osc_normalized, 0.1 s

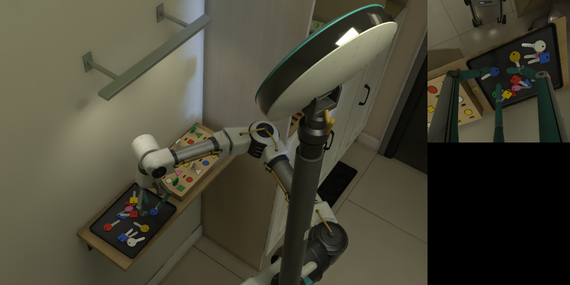R 581 50 53, -2 4 -100, 58 81 2, 42, tips 0 -27 199, 24 14 199, -24 14 199. Base. Camera -318 538 1514, 51 -43 -74, -62 -78 3

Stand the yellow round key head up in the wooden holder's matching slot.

[-0.009, 0.009, 0.007, -0.007, -0.007, 0.206, 0.52, 0.000, 0.000, 0.000, 0.000, 0.000, 0.000, 0.000, 0.000, 0.000, 0.000, 0.000, 0.000]
